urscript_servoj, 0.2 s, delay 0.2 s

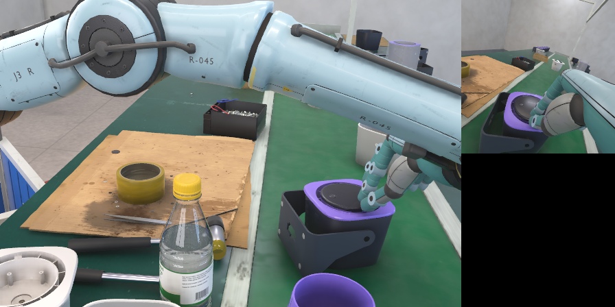R joints -38 42 18 46 51 106 -98, 696 554 126, -47 -5 -88, -71 61 34, 15, tips 17 48 148, 21 60 149, 5 102 149, -12 51 66, -26 50 60. Camera 1038 7 448, -71 58 -40, 62 79 5
servoj([-0.6608, 0.7323, 0.3128, 0.7984, 0.8973, 1.8562, -1.7067])
rq_move(221)
set_thumb([0.017, 0.048, 0.148])
set_index([0.021, 0.060, 0.149])
set_middle([0.005, 0.102, 0.149])
set_ring([-0.012, 0.051, 0.066])
set_little([-0.026, 0.050, 0.060])

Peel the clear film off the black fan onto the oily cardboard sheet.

servoj([-0.6909, 0.6692, 0.3293, 0.8280, 0.7827, 1.7703, -1.7085])
rq_move(255)
set_thumb([0.025, 0.075, 0.137])
set_index([0.025, 0.033, 0.136])
set_middle([0.005, 0.103, 0.149])
set_little([-0.026, 0.050, 0.059])
